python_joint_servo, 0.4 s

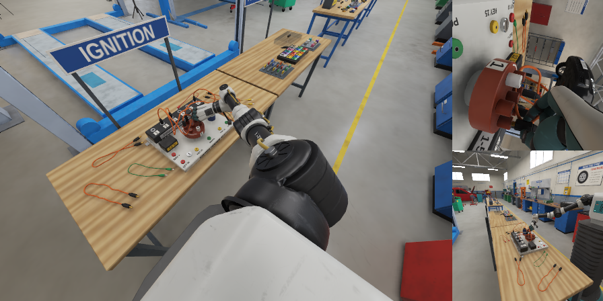R joints 39 41 35 104 -73 -161, 580 -471 141, 89 4 -46, 0 100 9, 1, tips 12 38 123, 15 63 127, 7 45 62, -10 43 56, -22 41 51. Torso joints 445. Base. Head -52 55. Camera 33 -59 737, 35 -45 -82, -79 -61 0
arm.servo_j([0.676, 0.710, 0.604, 1.809, -1.269, -2.807])
arm.gripper.move(0.001)
arm.move_thumb(0.012, 0.038, 0.123)
arm.move_index(0.015, 0.063, 0.127)
arm.move_middle(0.007, 0.045, 0.062)
arm.move_ring(-0.010, 0.043, 0.056)
arm.move_little(-0.022, 0.041, 0.051)
torso.move(0.445)
base.move(0.000, 0.000, 0.000)
head.move(-0.913, 0.961)

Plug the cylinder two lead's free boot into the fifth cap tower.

arm.servo_j([0.628, 0.720, 0.693, 1.806, -1.242, -2.745])
arm.gripper.move(0.000)
arm.move_thumb(0.016, 0.038, 0.121)
arm.move_index(0.017, 0.054, 0.122)
arm.move_middle(0.007, 0.043, 0.069)
arm.move_ring(-0.010, 0.041, 0.060)
arm.move_little(-0.021, 0.040, 0.056)
